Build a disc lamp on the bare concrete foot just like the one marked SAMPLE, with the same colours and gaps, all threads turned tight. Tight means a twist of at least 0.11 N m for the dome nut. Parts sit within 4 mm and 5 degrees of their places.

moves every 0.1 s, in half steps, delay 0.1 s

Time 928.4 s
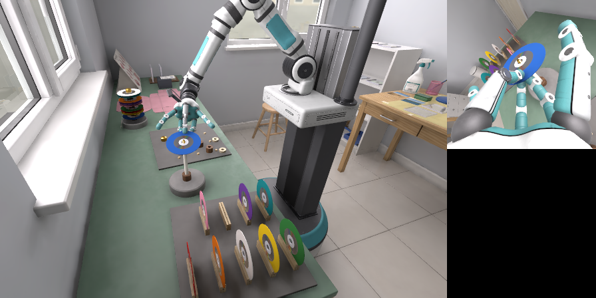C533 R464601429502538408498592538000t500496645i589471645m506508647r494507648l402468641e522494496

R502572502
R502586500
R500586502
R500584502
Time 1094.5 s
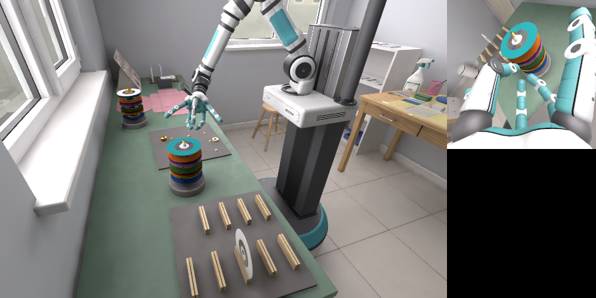C533 R470603450493550414498586551024t500479646i603466637m512516647r488516647l395466636e530487504

R526542562541494504500t500489500i507498494m507510500r493510500
R526542562541494504500t500491500i504499497m506508500r494509500l495498496
R524542562540494502500i502499498
R526542562538494503500i504499496r498503500l496499496
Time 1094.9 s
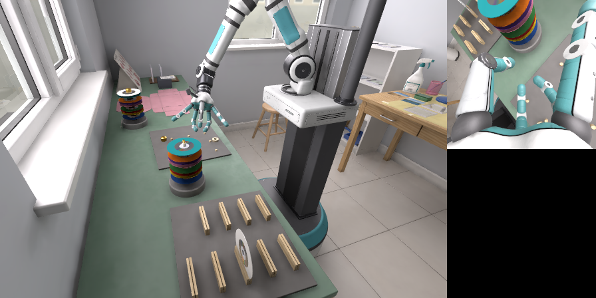C533 R475613464494572431494568573050t500467647i610464632m519527647r481527647l392465634e536483506

R526542562538492503500l496499496
R526542562540492500500l496499496
R526544562540492500500
R525544560540494500500
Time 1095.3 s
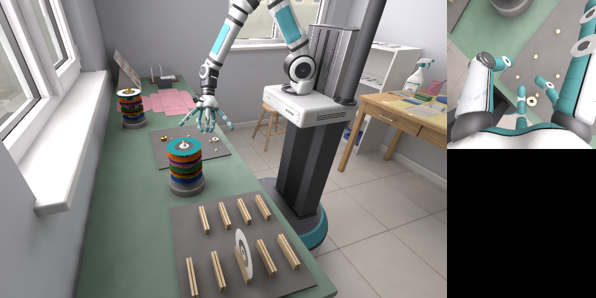C533 R481623478496589454489545588054t500465647i613463629m521529647r480528647l388464630e538482506

R527544560538492499500
R525542558538492499500
R521538554536494499500
R520534548532494499500
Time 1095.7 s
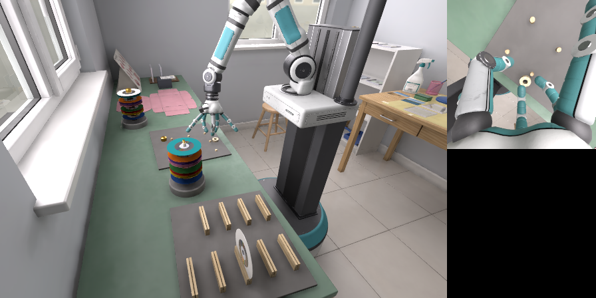C533 R486633491499598479484520597054t500465647i613463629m521529647r480528647l387464629e537482505

R518528539526494500500
R515522531520496500500
R510516523514496499500
R507510515510498499500
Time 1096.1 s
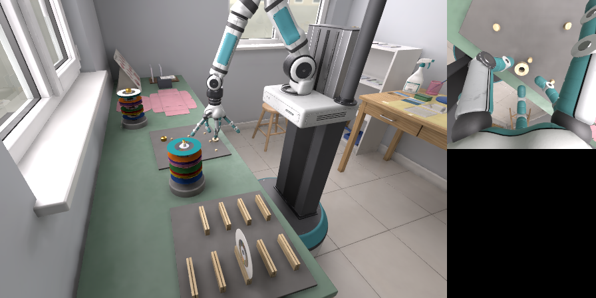C533 R489639499499600496480503598054t500465647i613463629m521529647r480528647l387464629e535484504

R505504508
hold
hold
hold
R502518502t500504500m498497500r502497500
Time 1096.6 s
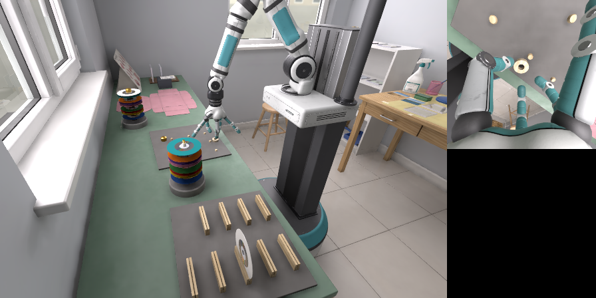C533 R490640501500600500480500598054t500465647i613463629m521529647r480528647l387464629e534485503

R504536502t500508500m496494500r504494500
R502542502t500510500m494492500r506492500
R502534502t500506500m494491500r506491500
R502518502t500506500m497495500r503495500
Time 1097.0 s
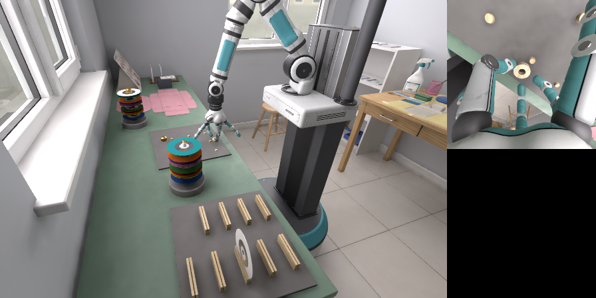C533 R490646501500600500480500598041t500473647i613463629m517524647r483524647l387464629e528489503

Rt500501499m499499499r501499499
R502504500t500507497i498501502m497496498r503496498l502500502
Rt500511495i495502505m494492496r505492496l505502504
Rt500513494i494502505m493490495r507490495l506502505
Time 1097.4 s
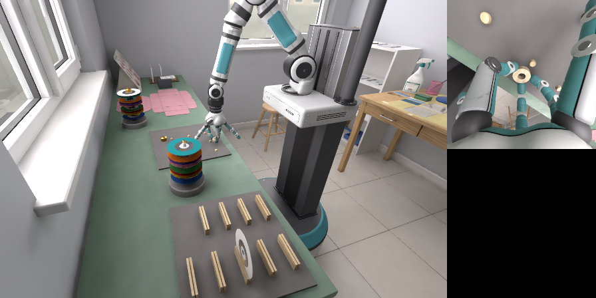C533 R490648501500600500480500598030t500477646i613464629m514519646r486519646l388463629e526490503

Ri494502505l506502505
Ri494502505l506502505
Ri494502505l506502505
Ri494502504l506502504
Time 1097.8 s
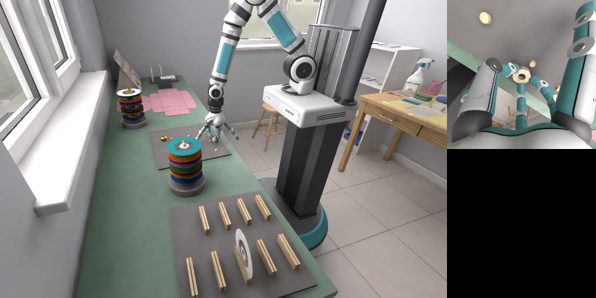C533 R490648501500600500480500598027t500479645i606466635m513518646r487518645l395466635e526490503

R502496500i494502504l506502504
R502470498i493502504l507502504
R499438494500498500500i493502504l507502504
R494416476500494500500i494502504l507502504
